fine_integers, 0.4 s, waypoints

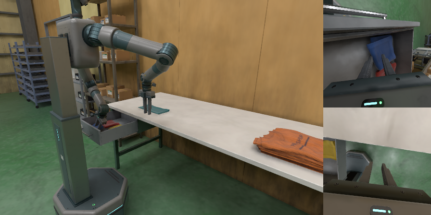R 354 -323 903, 0 0 -100, 0 -100 0, 34. L 184 174 689, 0 61 -79, 0 79 61, 34. Base. Camera -511 -1357 1356, 67 68 -30, 71 -70 -1
35426,-32322,90286,31402,67,-33,3442,18369,17391,68901,-7,29731,10105,3412,0,0,0

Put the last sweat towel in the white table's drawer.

35427,-32352,90276,31405,67,-32,3442,19150,12716,77207,-25,30378,7805,4210,2,-1,0
